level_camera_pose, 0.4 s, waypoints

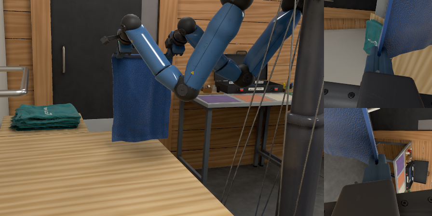R 40 150 1667, -26 58 77, -19 -81 55, 3. L -174 151 1593, -26 58 77, 19 81 -55, 3. Base. Camera 1384, 1 23 97, 100 -4 0
R510538667474558577481419555003 L456538648474558577519581445003 B500500500

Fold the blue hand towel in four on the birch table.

R510544667474558577481419555000 L456544648474558577519581445000
